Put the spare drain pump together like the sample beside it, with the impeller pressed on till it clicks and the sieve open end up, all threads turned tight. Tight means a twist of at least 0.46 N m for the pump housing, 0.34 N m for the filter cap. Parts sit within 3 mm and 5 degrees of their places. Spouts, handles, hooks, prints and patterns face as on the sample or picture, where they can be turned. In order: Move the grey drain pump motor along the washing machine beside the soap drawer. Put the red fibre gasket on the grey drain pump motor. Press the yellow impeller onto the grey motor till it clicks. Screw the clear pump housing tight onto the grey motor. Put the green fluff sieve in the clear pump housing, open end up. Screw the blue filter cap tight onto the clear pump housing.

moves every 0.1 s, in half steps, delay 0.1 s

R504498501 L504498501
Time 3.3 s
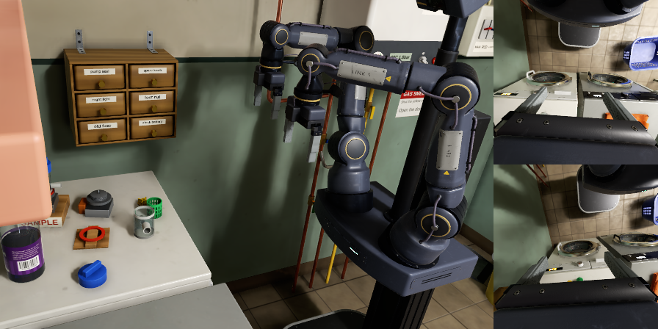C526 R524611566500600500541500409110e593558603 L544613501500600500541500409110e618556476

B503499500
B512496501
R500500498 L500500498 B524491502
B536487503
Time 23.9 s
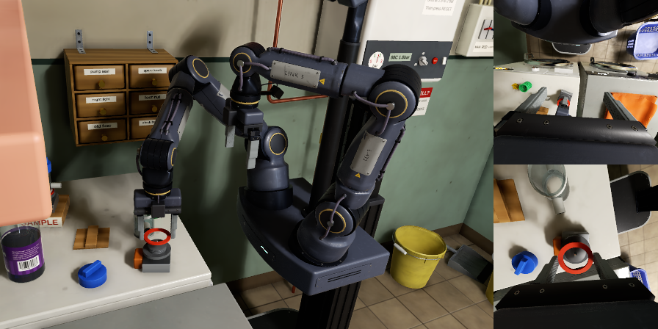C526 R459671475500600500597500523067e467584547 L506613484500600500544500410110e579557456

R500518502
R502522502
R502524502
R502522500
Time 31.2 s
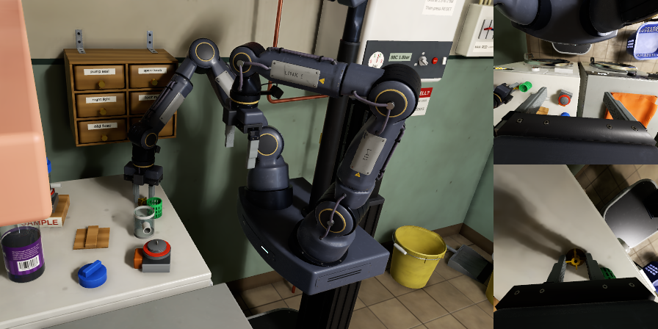C526 R435691546500600500599500484037e472579590 L506613485500600500544500410110e579557456

R508472499500502500500
R517456496500504500500
R532436491500508500500
R547422485500514500500
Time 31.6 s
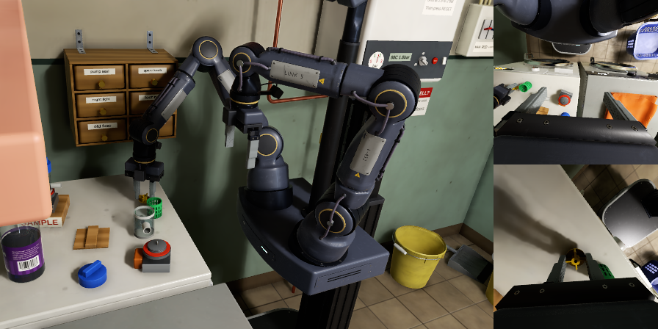C526 R436686546500600500599500483037e475577591 L506613485500600500544500410110e579557456

R555422472500522500500
R557436456500528500500
R552454435500538500500
R547474414500546500500
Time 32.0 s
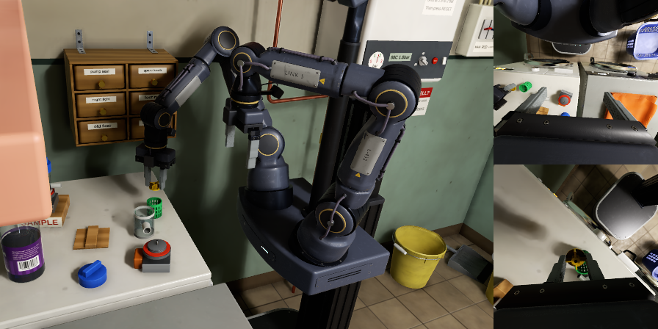C526 R447670539499600500594500466037e488567589 L506613485500600500544500410110e579557456

R543492403500552498500
R540500395500556500500
R539502390498558500500
R539502389498558500500
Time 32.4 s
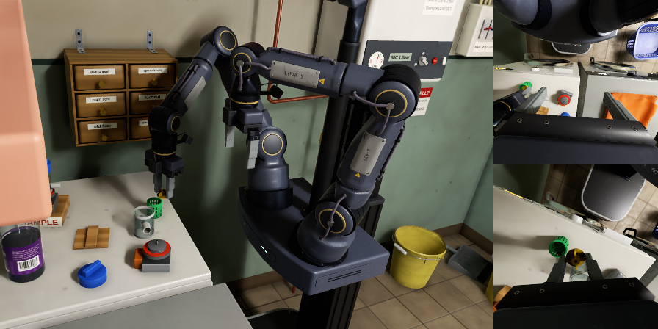C526 R455668521500600501578500437037e484568580 L506613484500600500544500410110e579557456

R537502390498558500500e473514421
R534500392500556502500e478516416
R524500394500554500500
R509498398500550500500
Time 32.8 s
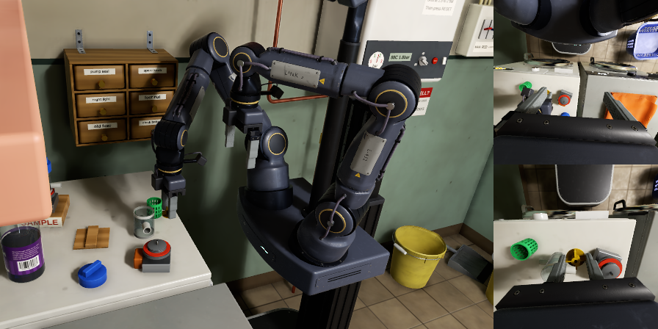C526 R463669498500600500546500411037e478570563 L506613484500600500544500410110e579557456

R491498412498542500500
R478496428498532502500
R473498449498522502500
R482500471
